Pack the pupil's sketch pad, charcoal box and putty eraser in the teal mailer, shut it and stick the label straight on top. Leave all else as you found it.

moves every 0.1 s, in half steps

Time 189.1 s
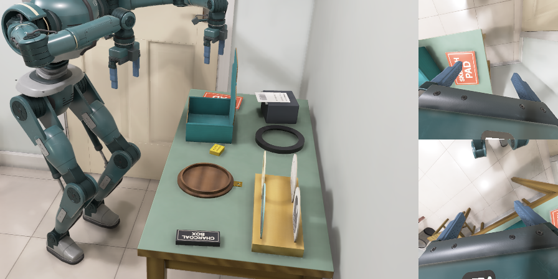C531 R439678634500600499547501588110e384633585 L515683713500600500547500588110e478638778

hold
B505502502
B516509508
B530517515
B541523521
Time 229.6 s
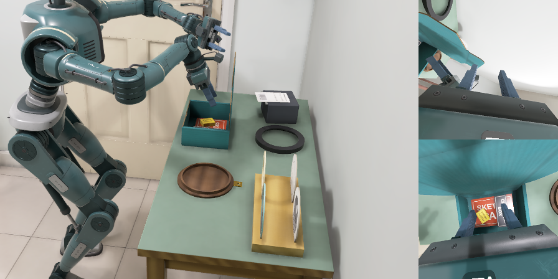C531 R515686623547588500499500400056e454644558 L520644660553497415518403514048e446646765

L404434536538542395500e452482552
L394466537542542399500e450492549
L395500541546542407500e450494543
Re502500499 L398524547550540414500e449492539
L406544553554540422500e449490536
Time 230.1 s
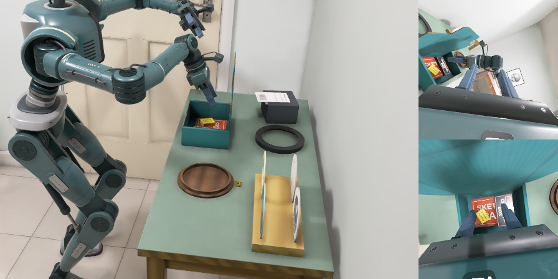C531 R515686623547588500499500400056e454644558 L494641671516506401437424485048e432643777

L416558562555538429500e451494532
L429570570554536437500e453496528
L441574575555534447500e456498525
L450572580554532456500
L460568585552528463500
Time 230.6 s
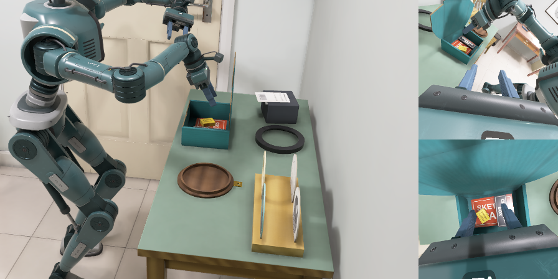C531 R515686623547588500499500400056e454643558 L477659690499549413404474486048e420641784

L467562584549524468500
L475554580544520475500
L479546574538518480500
L483536565532516485500
L488526556528512489500
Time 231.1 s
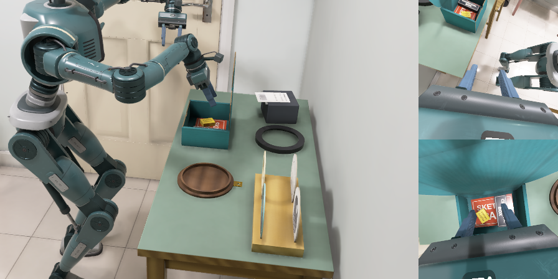C531 R515686623547588499499500400056e454644558 L471671710499576435400497498048e411641788

L490518543523508493500
L494512529514504495500
L496508517509502498500
hold
hold
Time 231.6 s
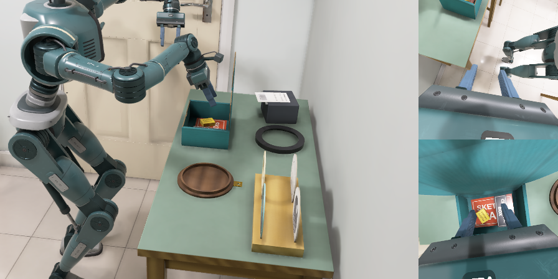C531 R515686623547588499499500400056e454644558 L470674716500582443400500501048e408641789

hold
hold
R502492496500494500484 L513498491500500500492
R501484492498488501500 L533498480498502501500
R500472482495478504500 L559498464
R500464476494468505500 L580496454
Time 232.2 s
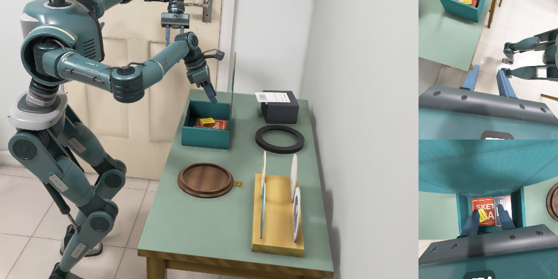C531 R515683621546589502508498400040e453642556 L476673712498582442400499502040e416640786

R501456470494464508500 L593494446
R499454469494462508500 L599494440500500500500
R501454470492460507500 L601496439
R502456469494460505500 L599496437500500500500e588486424
R503458470495460507500 L598496436
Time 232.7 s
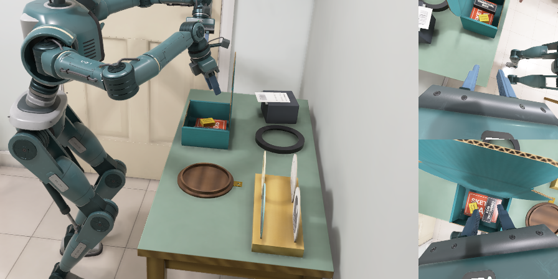C531 R516671613538592511541494409040e449638551 L501672697497582442400498503040e441638770

R505460472495460507500 L598496433
R508464472494460505500 L596500430
R510470472494460505500 L590502427500498497500
R513474475497460505500 L579504426
R516478478497460505500 L563508432
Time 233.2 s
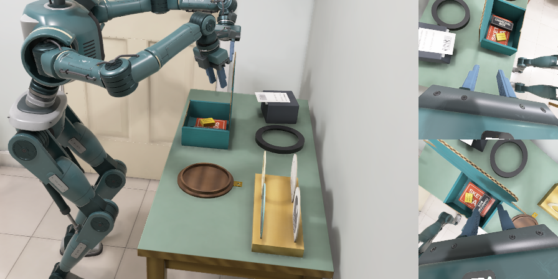C531 R518662606527595518570494429040e449635551 L525672678498582443400499502040e459637743

R518484479495460504500 L540508452
R523488480495460504500 L522504473
R522492483498460504500 L511500491
R524496485498458504500
R527502485498458504500
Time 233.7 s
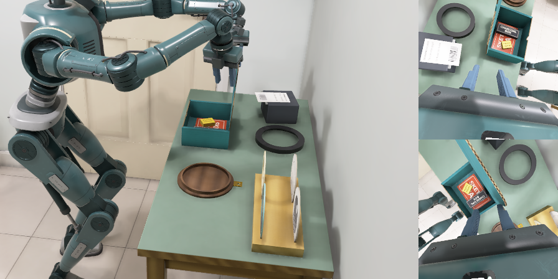C531 R523659601514596523591496459040e453634557 L531674671498582443400499502040e462637731

R528506486497460503500 L500500500
R525510489497462503500
R522512492497462503500
R516512494500466503500
R512510495500474503500
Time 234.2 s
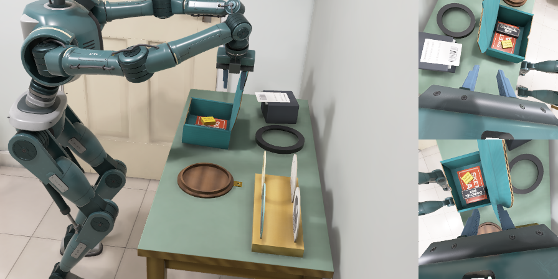C531 R529661598502597525600499492040e459632568 L531674671499582443400500502040e462637732

R506506498498486501500
hold
R502502499499498498500
hold
R502500499500500500500
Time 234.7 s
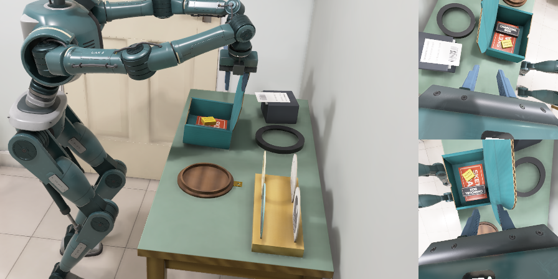C531 R530662597500597524600500500040e460631571 L531674671499582443400500502040e462637732

R500500500
B501499499
B504496493
B507493485
B508492484
hold
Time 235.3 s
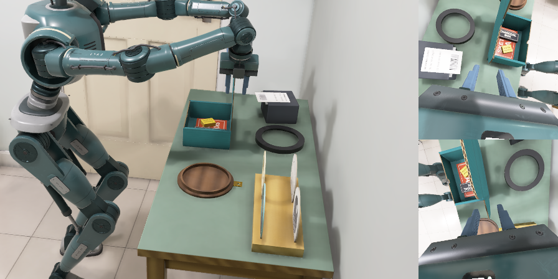C531 R531662590501597524600500496040e459631566 L533674664497582443400500505040e467637726

hold
hold
hold
hold
hold
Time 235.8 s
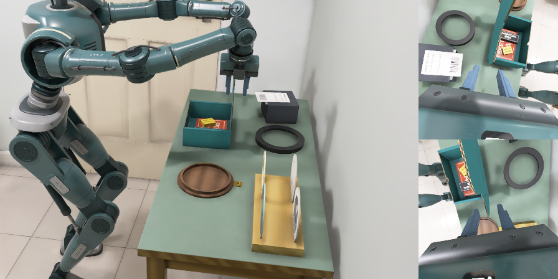C531 R531662590501597524600500496040e459631565 L534674663497582443400500505040e467637726

hold
R497512500 L496510490
R496526498500502500476 L494520478500502500476
R493540498 L492534467
R492546499500502500500 L490540461500502500500
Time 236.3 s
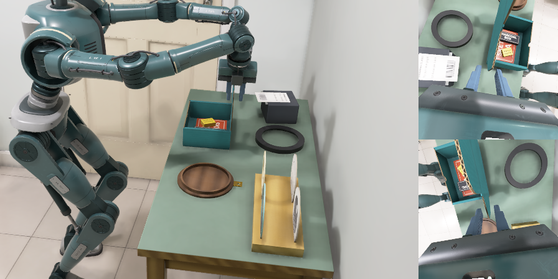C531 R529668589501597524600500495022e459634562 L532678658496582443400500506027e468639725

R493546504500502500500 L493540464500502500500
R498538507 L498532473
R500524506 L498520486
R500512503500500500484 L499510496500500500484
R500506503 L500504497
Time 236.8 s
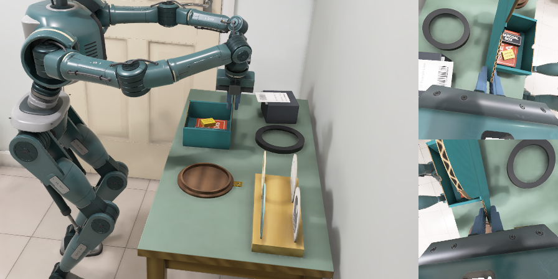C531 R529675591502597524600500494008e457639559 L532684653496582443400500507004e468642722

R501504502 L500504497
R500504500 L500504497
R500504500
hold
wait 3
R498504501501508502500 L496504495500492500500
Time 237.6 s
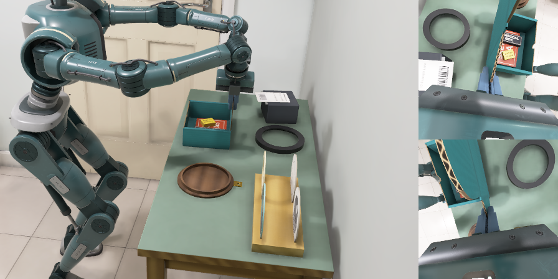C531 R529675591502597524600499494002e457639559 L532684653496582443400500507003e468643722

R496504501500518503500 L493504495500482500500
R491504502500528503500 L490504495500472500500
R490502504500536503500 L489504494500466500500
R490502504500540503500 L486504493500462500500
R490502504500540503500 L486504493500460500500
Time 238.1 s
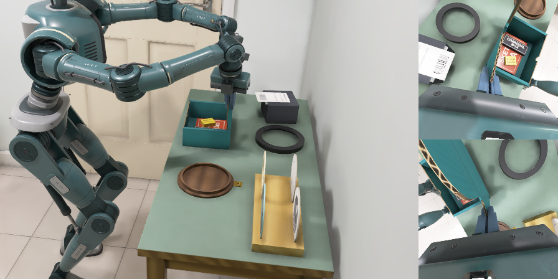C531 R527675591509597523594499466002e454640554 L529684653513582444402500478003e466641733

R491502505500542503500 L486504491500460500500
R490502506500542503500 L486504491500460503500
R491502508500542503500 L488502489500460503500
R491502508500540503500 L488502489500458500500
R492502509500540503500 L488504489500460500500
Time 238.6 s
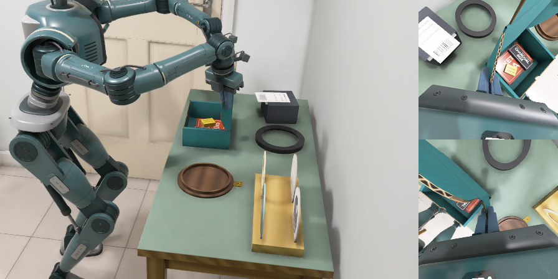C531 R524675592517597518575499434002e451641549 L526684652532582453417500444003e464634738

R492502509500540503500 L488504489500460500500e496460490
R492502509500542503500 L489504488500460500500
R492504509500542503500 L490504485500460500500
R494504511500540503500 L491504487500460500500
R494504511501540502500 L491504487500460500500
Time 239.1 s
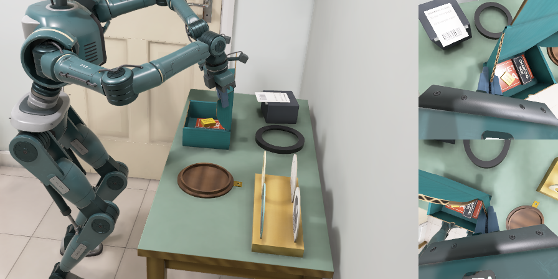C531 R523675595524597511547499411002e450640548 L524684650548581467443501418002e463625734

R492504512501540502500 L490504485499462498500
R492504512500540500500 L490506485499462498500
R491506514503540497500 L490506485496462495500
R489508512503538495500 L490508485496462493500
R488508513503538492500 L490510485495464488500
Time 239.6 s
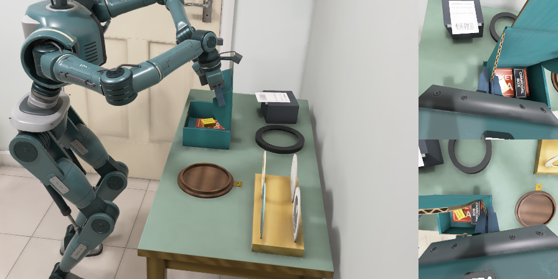C531 R520676597532595502513498401002e449640547 L521685647561578486475502403003e464621724

R486510512504536489500 L488510486494464487500
R484512512504532483500 L488514486493468482500e504498456
R481516509506528479500 L488516489493472477500
R480520507505522472500 L488520492492478473500
R478522506503516470500 L488522495494484468500
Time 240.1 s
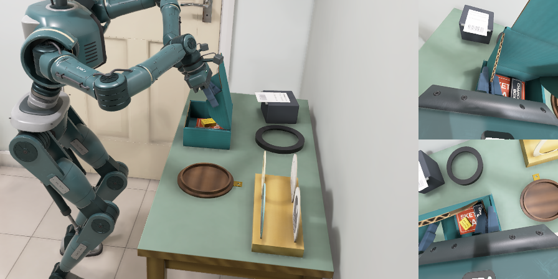C531 R516678600553585494487501401002e445642543 L518687645579561499500498400003e466621714

R477526501501508467500 L487524498495494467500
R477528498500500466500 L489524499498500464500
R479530497497496466500 L491526502501506465500
R480532496492494467500e469522477 L493526504502508466500e505526475
R483530496492492470500 L493524504504508468500
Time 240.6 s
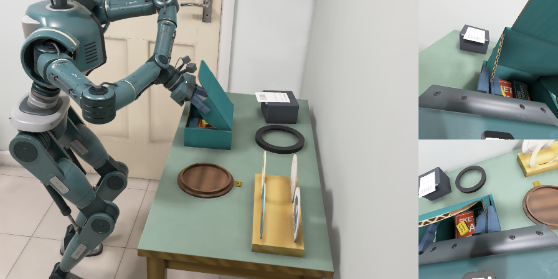C531 R509684600578562494490502400002e437649536 L516693645595530496496498400003e467628707

R486528496493492474518 L493520504503506473500
R492518497495494486500 L495514504502504485500
R496510498 L498508501502502496500
R500502500500500500500 L498504501500502500500
R500502500500500500500
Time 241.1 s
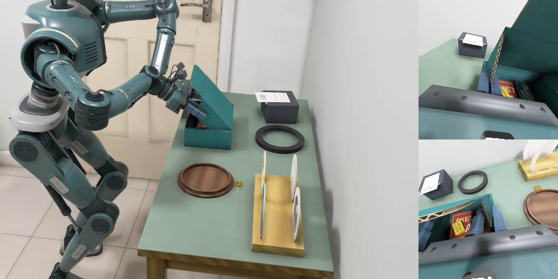C531 R508688600584554495494500400020e434652533 L515694645598520493493500400002e468632704

hold
hold
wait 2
R493494501
R483488502
R467478502
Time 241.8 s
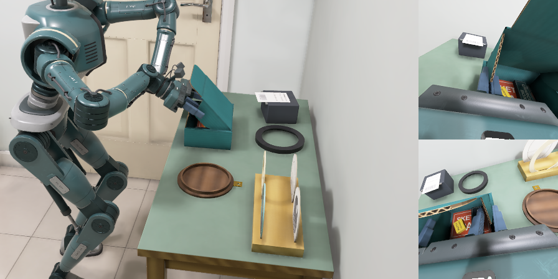C531 R505686600584554495494500400020e433652533 L515695645598519493493500400003e468632704

R454470503498498501500
R453464501494494505500
R459462501487490509500
R467458499479484513500
R475456498476480515521
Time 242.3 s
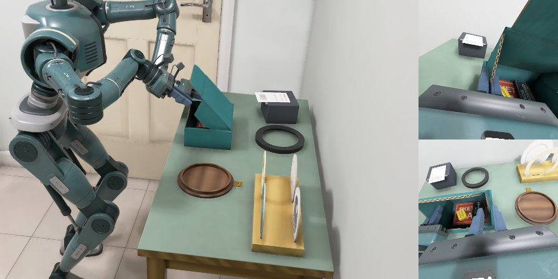C531 R495676600581559496503489401020e430647530 L515695645598519493493500400003e468632704

R479458497475476517500e490458495 Le500498503
R482458497473474518500
R484458500473474518500
R487458503475474517500
R491460508476472515500
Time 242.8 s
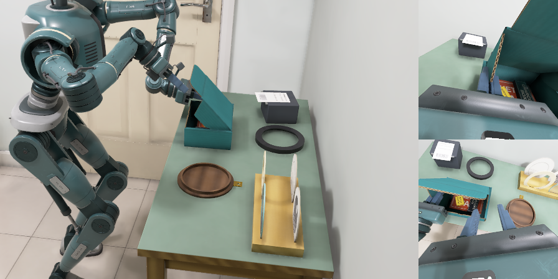C531 R490665600572570499529469409041e429637530 L515695645598519493493500400003e468632704

R498462513476470515500
R504464517478470514500
R510466521478470514500
R515470524479468516500
R521474527479468516500
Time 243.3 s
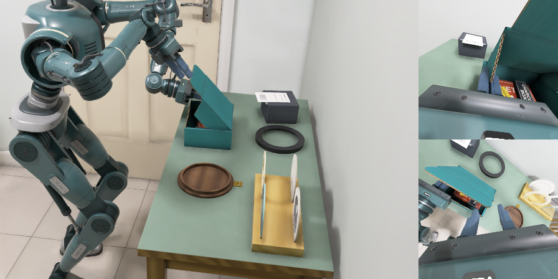C531 R493656605561579502557458429041e434631534 L515695645598519493493500400003e468632704

R526478530481468514500
R529482533481468514500
R532486536481468514500
R533492538481468514500
R534498536481468514500
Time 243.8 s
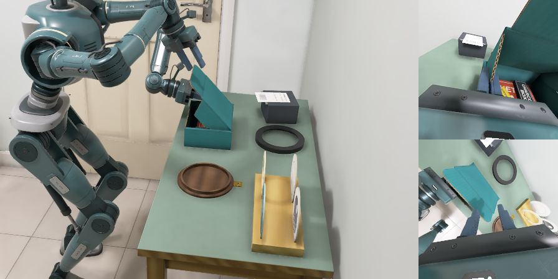C531 R501652614549587503579457456041e444626545 L515695645598519493493500400003e468632704

R536504538481468514500
R533508538481468514500e535484552
R532512536481468514500
R529514533482470513500
R525516529485474510500
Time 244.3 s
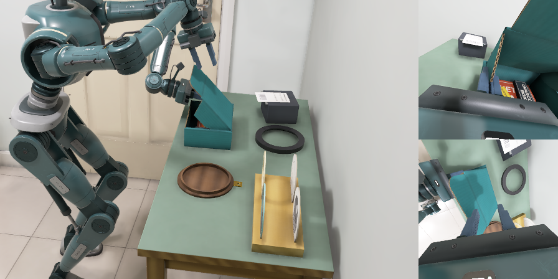C531 R509655623537593499592464487041e454623559 L515695645598519493493500400003e468632704

R516512521490482506500
R508506512495490504500
hold
R501500502
hold
hold
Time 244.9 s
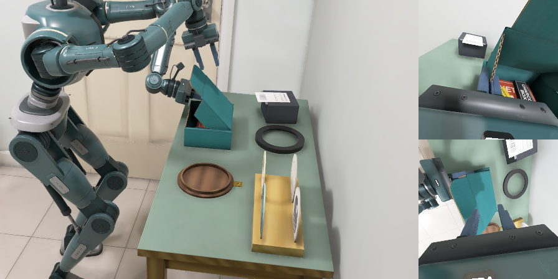C531 R511656625534594498594466494041e456623563 L515695645598519493493500400003e468632704

R492508499
R482516500
R474524501
R473526502498502501500
R477528501
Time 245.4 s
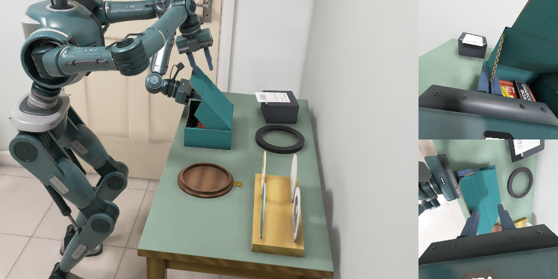C531 R505661625534594498594466494041e455624561 L515695645598519493493500400003e468632704

R484526500500500500500
R490524501
R494524500 L500502500
R497526500
R500528500
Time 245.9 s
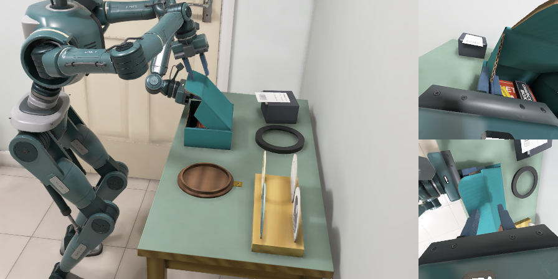C531 R502666626534594498594466494041e455627559 L515695645598519493493500400003e468632703

R503528500
R504526499
R504526499
R504528499 L500502500500500503500
R507528499
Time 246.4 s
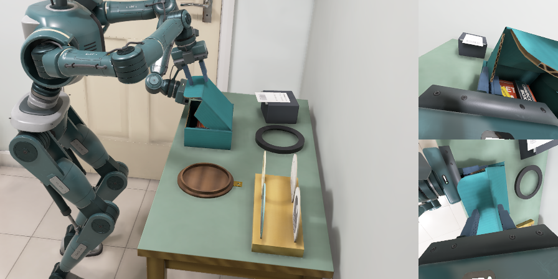C531 R502671626534594498594466494041e455629558 L515695645598519493493500400003e468632703

R507528499
R510526499
R513526499
R517522498
R520520499
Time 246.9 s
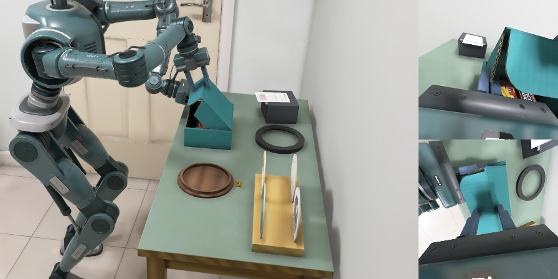C531 R505677625534594498594466494041e456632558 L515695645598519493493500400003e468632703

R520516499
R518512500499502498496
R516508500
R511506501502500499496
R508504501502500499496
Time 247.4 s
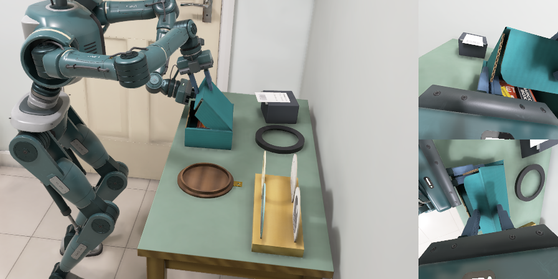C531 R507678625534594498594466494036e457633559 L515694645598520493493501400003e468632703

hold
R506504500500500500496
hold
hold
hold
R500504500500500500496
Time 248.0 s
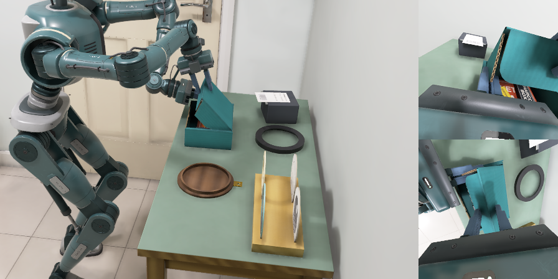C531 R508678625534594498594466494032e457633559 L515695645598519493493501400003e468632703

R498504501 L500502500498500501518
R496504501500500500496
L500500500500500503500
hold
hold
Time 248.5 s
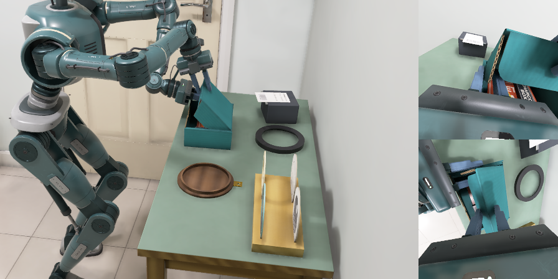C531 R507678625535594498593465494028e457633559 L515695645598520493493500400021e468632704

L493498501
L480494501
L457488503
L437484504
R499502498500500500500 L422484507498500501500e496488490
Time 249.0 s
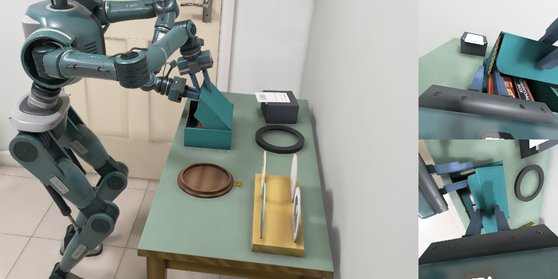C531 R507678625535594498593465494028e457633559 L506693646598520493493500400021e468631704

R497506500499500496500 L415484513498500504500e493474482
R489518499498500483500 L433490527498500513500e493460504
R483530499499500472500 L458498540497500524510e493460535
R482538500498502464500 L482506553496500532500e495462576
R483542499497502463500 L497510558495502536500e489466597
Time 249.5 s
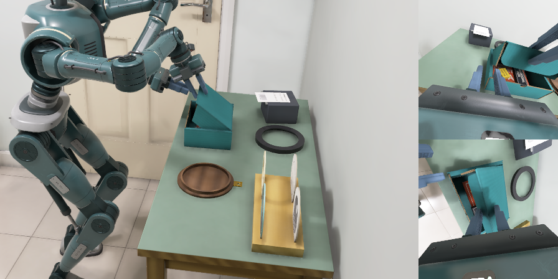C531 R504683625551586497586448495027e455635556 L492691654593535492493497400030e466622710

R484544500497500463500 L507512557494500539500
R487542501498500467500 L510510555496500541500
R487532501498500486500 L512508550496498541500
R490522501501500507500 L514504549494498539500e461474589
R489514502502500527500 L517500547492496539500e459476581
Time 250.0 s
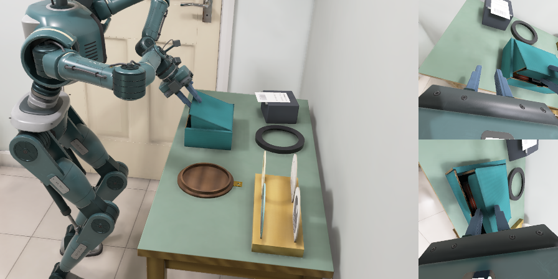C531 R500692626566575496575434496027e455640555 L494693668575565490496490401031e459615736

R486512502503500537512 L521498543489496539500e458480571
R483514502504500541500 L524494537486494539500
R483518502503500540516 L528490532485494537500
R484526500502500536500e505498509 L532484525479494534500
R487530501502500527504e505504509 L536484519477494531500
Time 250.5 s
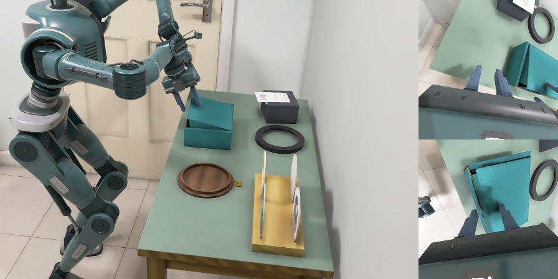C531 R496696626538592497592462494047e455640556 L501691677550585483506477403031e450612751

R490528501503500519500 L536480511474494528500
R494526502501500513500 L538480504471494528500
R497522500499500508500 L541482499469494525500
R498516501 L544484493466494519500
R500512500 L549490486464494510500
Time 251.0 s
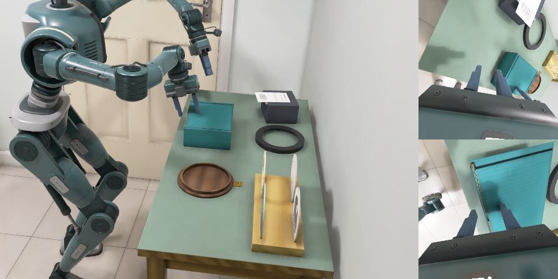C531 R495701626528596498596472494052e456642557 L511686678532587462519455413031e449619757

R500506500 L554496482461492504500
R500490500 L558506481463490497500
R500476500 L560512480464486492500
R500456500501500502500 L556518483467484486500
R500448500 L553522485469482482500
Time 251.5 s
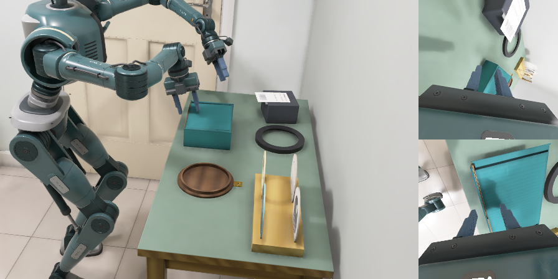C531 R495697626528596498596472494051e456640556 L526688673539570440525429434031e452632758

R500462500 L548524485470482481500
R500484500 L541524486472480480500
L528518486477484483500e514486477
L518510484480488486500e520446456
L518506490481488487500e522438446
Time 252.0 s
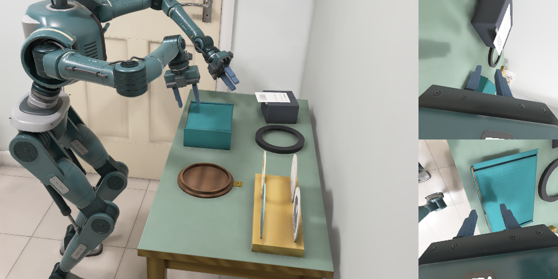C531 R495692626527596498596473493051e456638556 L535693669558547434521413456031e456633753

L519506494481486485500e522464452
L522508494476482481500e519510470
L522510492474478480500e515542487
L519508491473476481500e511566498
L518506490474474483500e507576502
